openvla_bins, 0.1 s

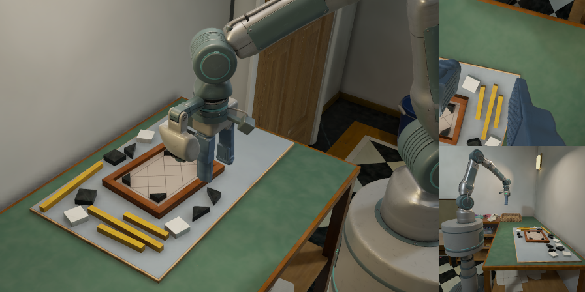R -25 53 1073, -6 82 56, -59 43 -69, 53. Base. Camera 972, 6 -82 -56

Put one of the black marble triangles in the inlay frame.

127 131 148 127 134 133 104 128 128 128
